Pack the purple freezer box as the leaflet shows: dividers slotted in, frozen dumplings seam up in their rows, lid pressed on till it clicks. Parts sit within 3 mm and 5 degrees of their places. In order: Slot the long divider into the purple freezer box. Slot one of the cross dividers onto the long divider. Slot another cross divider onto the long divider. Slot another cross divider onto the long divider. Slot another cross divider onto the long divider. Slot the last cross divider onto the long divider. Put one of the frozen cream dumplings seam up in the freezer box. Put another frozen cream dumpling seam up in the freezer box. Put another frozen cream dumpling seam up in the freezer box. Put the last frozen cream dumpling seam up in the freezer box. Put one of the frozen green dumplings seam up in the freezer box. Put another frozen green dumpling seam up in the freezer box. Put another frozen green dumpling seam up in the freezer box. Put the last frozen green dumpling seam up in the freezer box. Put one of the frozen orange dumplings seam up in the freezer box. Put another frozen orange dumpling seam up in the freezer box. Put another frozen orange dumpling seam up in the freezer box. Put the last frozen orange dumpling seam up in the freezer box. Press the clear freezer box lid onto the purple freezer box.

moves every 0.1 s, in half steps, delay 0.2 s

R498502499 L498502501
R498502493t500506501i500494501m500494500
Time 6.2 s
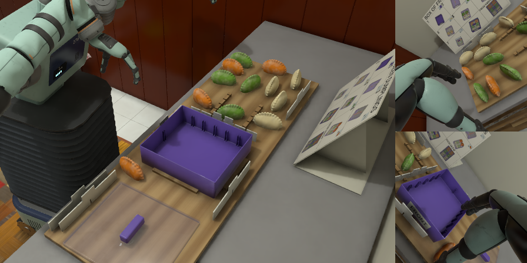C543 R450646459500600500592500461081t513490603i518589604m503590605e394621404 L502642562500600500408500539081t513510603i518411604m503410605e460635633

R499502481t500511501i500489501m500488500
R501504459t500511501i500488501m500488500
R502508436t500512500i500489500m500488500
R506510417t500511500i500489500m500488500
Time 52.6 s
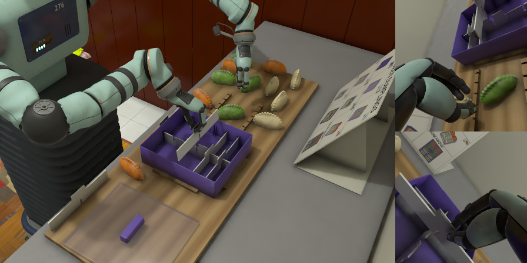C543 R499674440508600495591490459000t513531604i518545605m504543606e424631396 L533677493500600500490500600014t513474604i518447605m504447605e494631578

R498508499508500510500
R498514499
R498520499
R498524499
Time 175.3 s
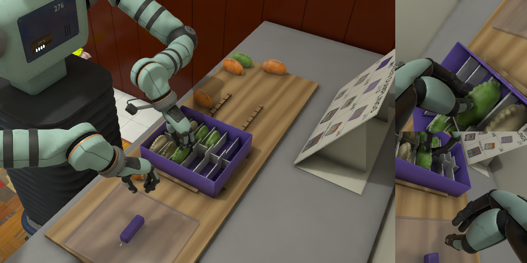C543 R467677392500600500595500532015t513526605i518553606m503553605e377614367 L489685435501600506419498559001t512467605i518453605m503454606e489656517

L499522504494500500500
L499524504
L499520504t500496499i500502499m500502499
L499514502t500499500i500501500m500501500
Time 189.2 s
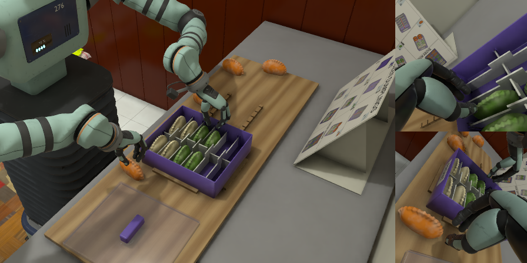C543 R457683424501600500571500570015t513526605i518553606m503553605e383620368 L516682460500600500402500520014t513474605i518447606m504447606e496651539

R494504515 L552502586502462499500
R497502505500498500500 L552502586502462501500e503482550
L552502586502462501500
L551502588502462501500
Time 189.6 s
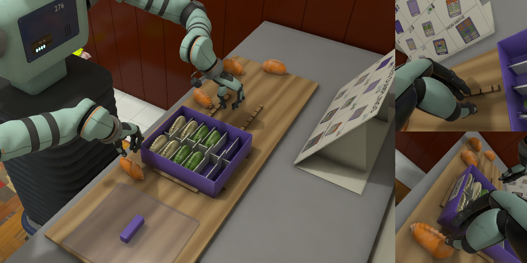C543 R455683428500600500567500574015t513526605i518553606m503553605e384621368 L528682479500600499400500491014t513474605i518447606m504447606e497649551

L550502586500464500500
L550502586501464498500
L552500586501462498500
L552500586502462501500
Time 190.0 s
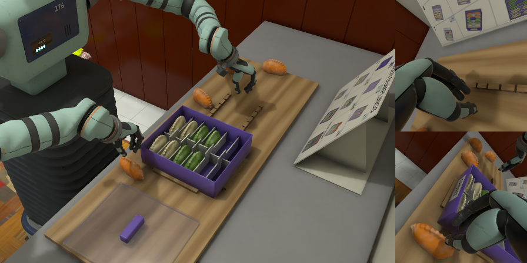C543 R455683428500600500567500574015t513526605i518553606m503553605e384621368 L538682495500600499406499467014t513474605i518447606m504447606e496645561

L550500584502464501500
L550502584501464498500
L550502586501464498500
L550500586500464500500
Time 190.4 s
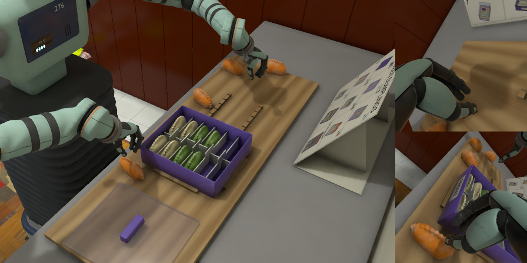C543 R455683428500600500567500574015t513526605i518553606m503553605e384621368 L551682516500600500421500439014t513474605i518447606m504447606e495642567

L550500586501462498500
L550502584502464499500
L546504576502466499500
L540506567501470498500
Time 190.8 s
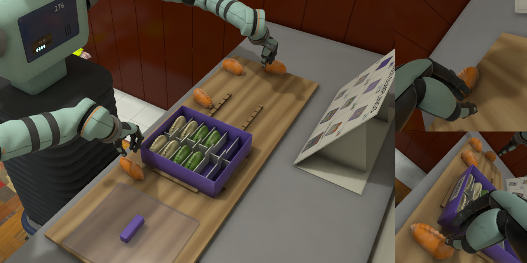C543 R455683428500600500567500574015t513526605i518553606m503553605e384621368 L563682535499600500441499419015t513474605i518447606m504447606e495639569

L528506549501480498500
L515504529501488498500
L507502514501494498500
hold
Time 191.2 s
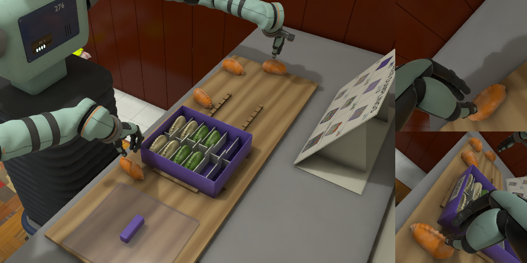C543 R456683428500600500567500574015t513526605i518553606m503553605e384621368 L569683546500600500455499411015t513474605i518447606m504447606e497638567

hold
hold
hold
L496500499
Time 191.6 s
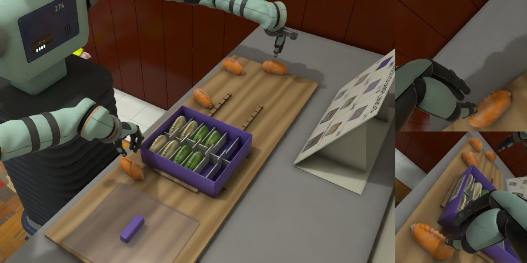C543 R456683428500600500567500574015t513526605i518553606m503553605e384621368 L570683547500600500457500410015t513474605i518447606m504447606e497638567

L497500497
hold
hold
hold
R496506499500506500500
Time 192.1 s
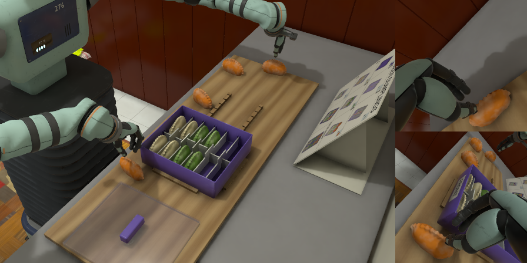C543 R456683428500600500567500574015t513526605i518553606m503553605e384621368 L570683547500600500456500410015t513474605i518447606m504447606e497638567

R495510497500510500500
R497516497
R498520499500502500500
R498526501
